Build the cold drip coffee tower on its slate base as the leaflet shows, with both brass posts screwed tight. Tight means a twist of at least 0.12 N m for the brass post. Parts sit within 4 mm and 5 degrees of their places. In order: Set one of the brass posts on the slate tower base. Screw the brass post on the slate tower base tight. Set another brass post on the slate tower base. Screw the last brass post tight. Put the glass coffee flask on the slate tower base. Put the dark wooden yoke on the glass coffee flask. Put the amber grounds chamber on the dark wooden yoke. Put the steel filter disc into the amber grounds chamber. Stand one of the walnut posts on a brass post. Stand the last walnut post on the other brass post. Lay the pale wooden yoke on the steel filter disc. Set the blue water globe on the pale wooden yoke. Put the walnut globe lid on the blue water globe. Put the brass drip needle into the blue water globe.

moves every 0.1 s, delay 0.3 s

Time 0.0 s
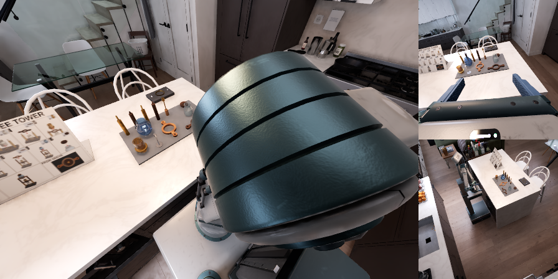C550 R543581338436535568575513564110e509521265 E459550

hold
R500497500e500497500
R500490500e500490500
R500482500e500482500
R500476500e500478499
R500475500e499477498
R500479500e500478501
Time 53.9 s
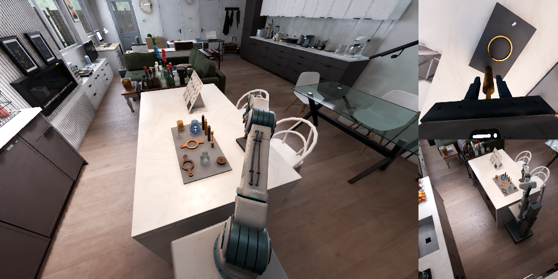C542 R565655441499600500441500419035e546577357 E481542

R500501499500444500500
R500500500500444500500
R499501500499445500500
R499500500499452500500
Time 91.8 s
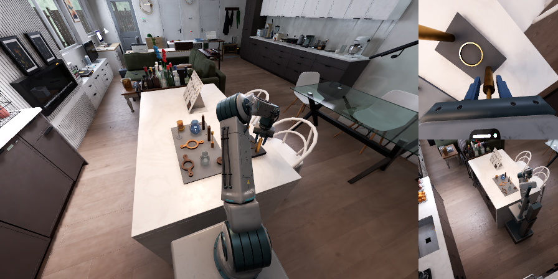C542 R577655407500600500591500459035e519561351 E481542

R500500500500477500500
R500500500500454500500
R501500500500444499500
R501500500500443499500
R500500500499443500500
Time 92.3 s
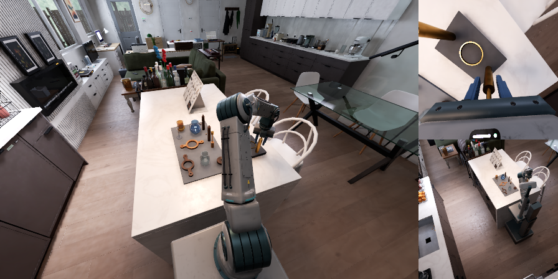C542 R577655407500600500595500470035e520560350 E481542

R500499500499443500500
R500500500500443500500
R500500500500443500500
R500500499499443499500
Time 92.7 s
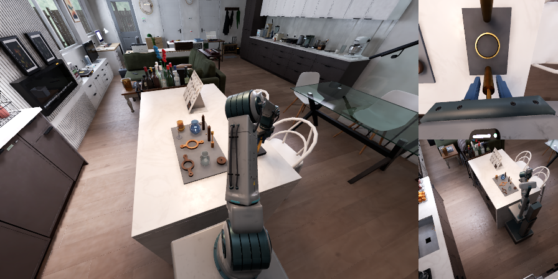C542 R577655407500600500587500549035e527556347 E481542

R501500500499443499500
R500500500499443500500
R500500500500443500500
R500500500500443500500
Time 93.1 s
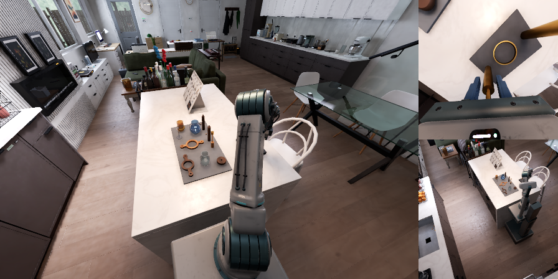C542 R577655408500600500524500597035e533553344 E481542

R500499500499443500500
R500500500499443500500
R500500500499443500500
R500500499499443500500
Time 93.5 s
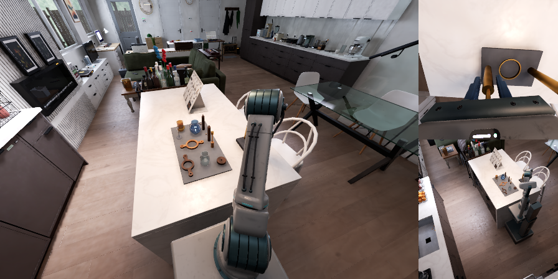C542 R577655408500600500453500589035e539551341 E481542

R500500500499442500500
R500500500500443500500
R500500500500443500500
R500500500499443499500
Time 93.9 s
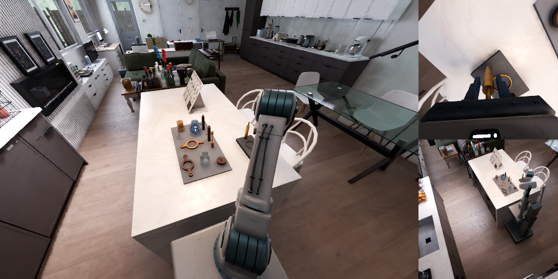C542 R577655408500600500401500516035e546551338 E481542

R500501500499443499500
R500501500499443500500
R501500499499443500500
R501500500499443500500
